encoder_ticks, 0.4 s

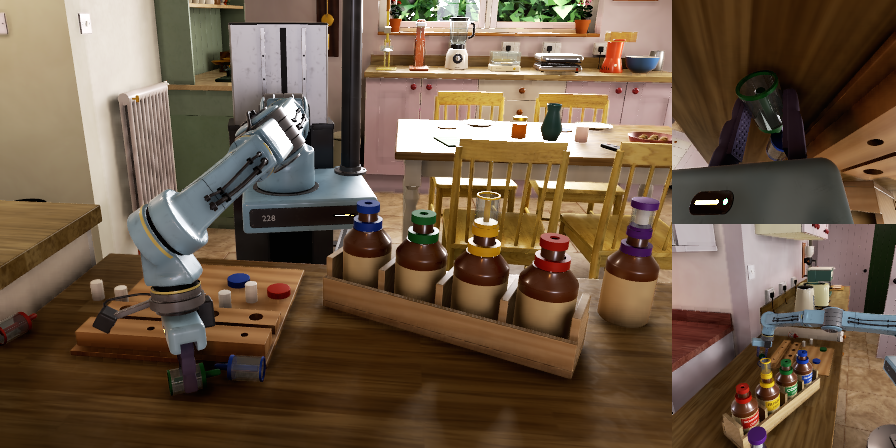R joints 2 83 -56 35 -91 -83 66, 791 -172 18, 19 5 -98, -95 -25 -19, 32. Torso joints 467. Base. Camera 1453 -63 464, -93 13 -35, 13 99 1
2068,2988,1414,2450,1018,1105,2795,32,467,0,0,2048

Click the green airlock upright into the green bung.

2025,2932,1396,2543,1010,1114,2745,22,467,0,0,2048
